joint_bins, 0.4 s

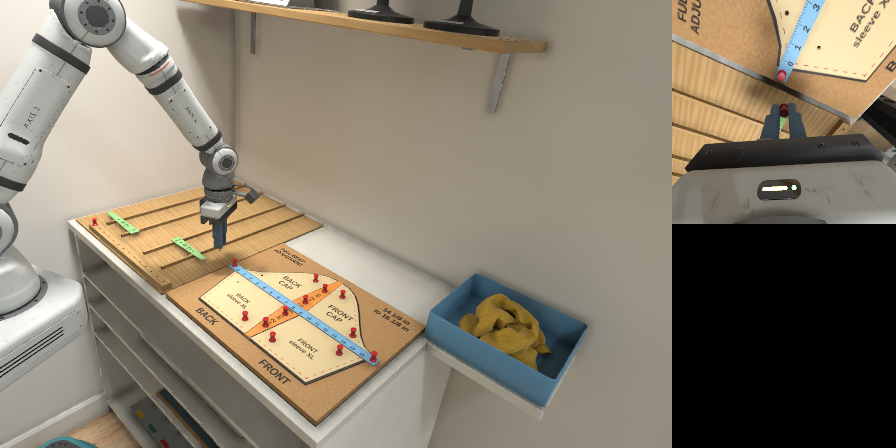R joints 27 29 118 1 33 52, 470 -210 87, 0 1 -100, -98 -18 0, 12. Torso joints 516. Base. Camera -355 -787 665, 85 28 -45, 36 -93 10

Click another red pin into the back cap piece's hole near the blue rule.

159 149 91 128 144 97 0 128 128 128 128
